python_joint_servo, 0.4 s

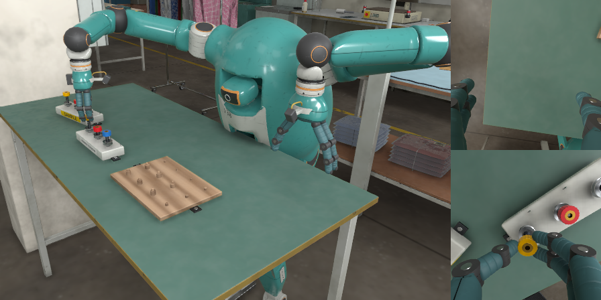R joints 98 87 -75 104 100 -85 -12, 486 -340 86, 0 0 -100, 62 78 0, 16, tips 0 -17 145, 12 16 146, -12 16 146. L joints 86 110 -56 128 -70 87 -48, 352 361 139, 0 0 -100, 0 -100 0, 126, tips 0 75 145, 12 -74 147, -12 -74 147. Torso joints 428. Camera 1068 763 531, -67 -60 -43, -67 74 2
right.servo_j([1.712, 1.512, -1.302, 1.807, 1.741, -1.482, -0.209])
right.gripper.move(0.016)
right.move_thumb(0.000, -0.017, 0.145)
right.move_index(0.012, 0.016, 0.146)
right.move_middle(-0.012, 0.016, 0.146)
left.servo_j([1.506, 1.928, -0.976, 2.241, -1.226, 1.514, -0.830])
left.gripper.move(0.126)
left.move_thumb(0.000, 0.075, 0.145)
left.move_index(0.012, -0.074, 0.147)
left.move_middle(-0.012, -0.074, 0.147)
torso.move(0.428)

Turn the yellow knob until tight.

right.servo_j([1.741, 1.517, -1.339, 1.819, 1.745, -1.469, 0.701])
right.gripper.move(0.001)
right.move_thumb(0.000, -0.006, 0.141)
right.move_index(0.012, 0.008, 0.143)
right.move_middle(-0.012, 0.007, 0.143)
